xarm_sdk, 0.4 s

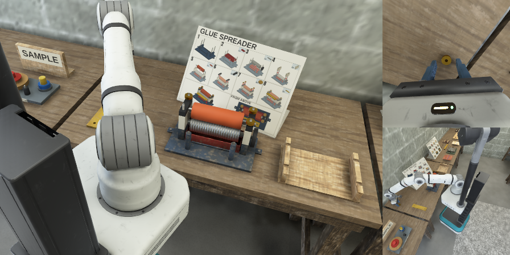R 568 527 38, 0 0 -100, -76 65 0, 48. Base. Camera -274 -363 794, 63 39 -67, 56 -82 6
arm.set_servo_cartesian([568.1, 526.5, 38.5, 179.9, -0.1, -130.8])
arm.set_gripper_position(372)
base.move(0.0, 0.0, 0.0)

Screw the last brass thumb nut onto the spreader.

arm.set_servo_cartesian([568.2, 526.6, 36.2, 179.9, 0.1, -130.9])
base.move(0.1, 0.0, 0.0)
